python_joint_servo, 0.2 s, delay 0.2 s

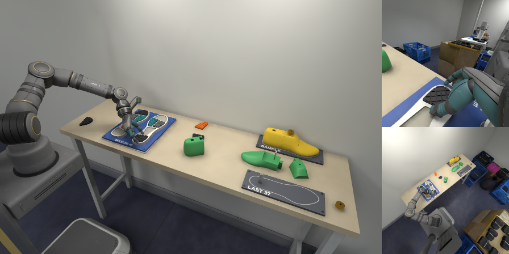R joints -39 68 -65 102 13 61 154, 389 -221 40, 14 -58 -81, -97 -24 1, 38, tips 12 4 105, 13 71 105, 6 38 53. Torso joints 508. Base. Camera -256 -778 662, 75 35 -57, 42 -91 1
arm.servo_j([-0.676, 1.179, -1.136, 1.785, 0.233, 1.071, 2.682])
arm.gripper.move(0.038)
arm.move_thumb(0.012, 0.004, 0.105)
arm.move_index(0.013, 0.071, 0.105)
arm.move_middle(0.006, 0.038, 0.053)
torso.move(0.508)
base.move(0.000, 0.000, 0.000)

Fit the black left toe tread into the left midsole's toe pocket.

arm.servo_j([-0.768, 1.082, -1.172, 1.813, 0.209, 1.153, 2.647])
arm.gripper.move(0.061)
arm.move_thumb(0.012, -0.011, 0.104)
arm.move_index(0.013, 0.089, 0.104)
arm.move_middle(0.006, 0.036, 0.061)
